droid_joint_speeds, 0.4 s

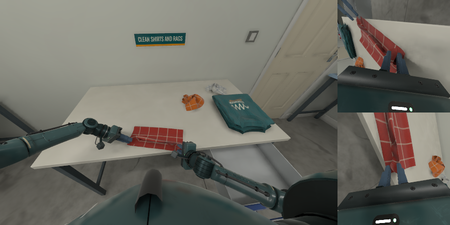R joints 7 37 -53 121 -10 -58 -17, 410 -105 836, 73 23 -64, 68 -16 72, 18. L joints 64 45 -95 71 134 -51 170, 496 172 830, -1 -72 -69, 13 69 -71, 16. Torso joints 448. Base. Head -7 43. Camera 112 -10 1381, 73 -9 -68, -12 -99 0

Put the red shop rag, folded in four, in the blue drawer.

[0.00, 0.07, 0.01, 0.29, 0.23, -0.32, -0.06, 0.84, 0.03, 0.28, 0.01, 0.30, -0.02, -0.01, 0.03, 0.81, 0.000, 0.000, 0.000, 0.000, 0.00, 0.00]
